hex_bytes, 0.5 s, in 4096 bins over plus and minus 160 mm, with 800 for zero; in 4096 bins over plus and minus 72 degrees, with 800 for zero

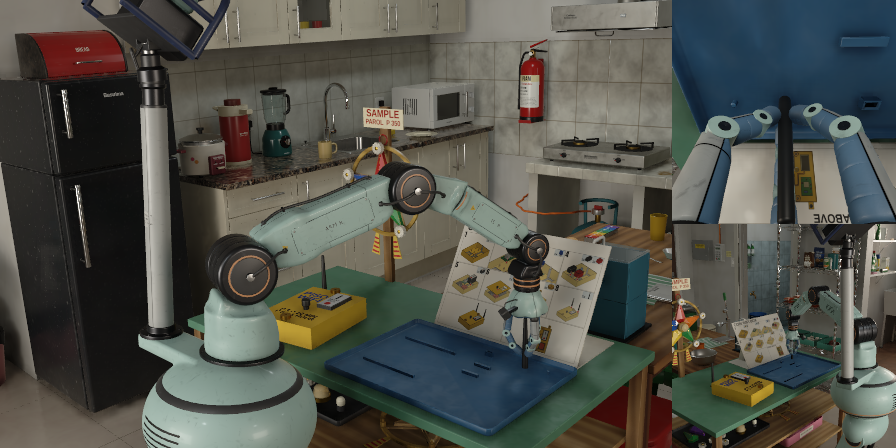R 410 751 1603, 1 100 -1, -24 1 97, 10, tips 0 -12 147, 12 7 147, -11 6 148. Base. Camera 804, -1 26 97, 100 5 0

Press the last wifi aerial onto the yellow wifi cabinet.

800800800800800800E218008FC74D6CD74D7039337536EF800800800
